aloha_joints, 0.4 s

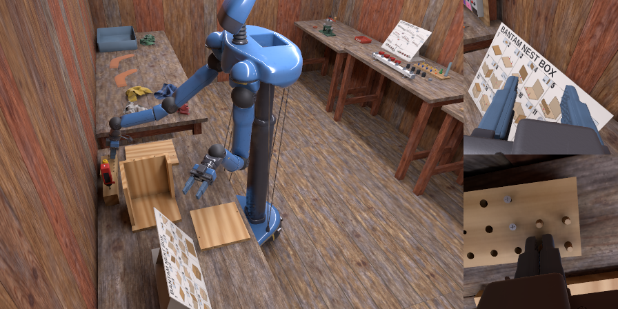R joints 0 46 39 0 -70 1, 735 -214 61, 26 -1 -97, -1 -100 0, 6. L joints 46 -3 141 0 -64 0, 412 556 359, 67 69 -27, 72 -70 0, 50. Torso joints 668. Base. Camera 587 1560 1300, -26 -76 -60, -95 31 2
[0.795, -0.046, 2.454, -0.006, -1.109, 0.004, 0.53, -0.006, 0.797, 0.677, -0.008, -1.215, 0.012, 0.06, 0.668, 0.000, 0.000, 0.000]

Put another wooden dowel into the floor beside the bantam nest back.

[0.795, -0.045, 2.453, -0.005, -1.108, 0.004, 0.53, -0.038, 0.776, 0.864, -0.018, -1.404, 0.043, 0.00, 0.668, 0.000, 0.000, 0.000]
